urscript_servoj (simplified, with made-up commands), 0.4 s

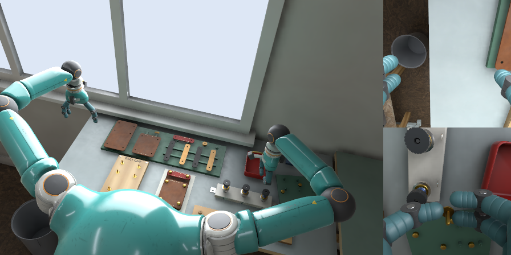R joints 102 94 -74 109 99 -84 30, 478 -358 104, 0 -1 -100, 99 17 -1, 7, tips 0 -12 129, 12 11 130, -12 12 131. L joints 122 87 -97 84 -74 83 -70, 553 416 132, 0 1 -100, -1 -100 -1, 107, tips 0 63 146, 12 -62 146, -12 -62 146. Torso joints 371. Base. Camera -372 -207 1158, 69 12 -71, 23 -97 7
right: servoj([1.7856, 1.6398, -1.2927, 1.9026, 1.7298, -1.4627, 0.5177])
right: rq_move(241)
right: set_thumb([0.000, -0.012, 0.129])
right: set_index([0.012, 0.011, 0.130])
right: set_middle([-0.012, 0.012, 0.131])
left: servoj([2.1361, 1.5236, -1.7013, 1.4728, -1.2914, 1.4434, -1.2162])
left: rq_move(38)
left: set_thumb([0.000, 0.063, 0.146])
left: set_index([0.012, -0.062, 0.146])
left: set_middle([-0.012, -0.062, 0.146])
set_torso([0.371])
set_base([0.000, 0.000, 0.0000])

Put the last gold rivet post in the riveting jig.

right: servoj([1.8545, 1.5099, -1.2879, 2.1055, 1.7169, -1.4777, 0.5868])
right: rq_move(247)
right: set_thumb([0.000, -0.011, 0.128])
right: set_index([0.012, 0.011, 0.129])
right: set_middle([-0.012, 0.010, 0.130])
left: servoj([2.1378, 1.5248, -1.7006, 1.4732, -1.2913, 1.4445, -1.2164])
left: rq_move(37)
left: set_thumb([0.000, 0.063, 0.145])
set_base([0.000, 0.000, -0.0002])
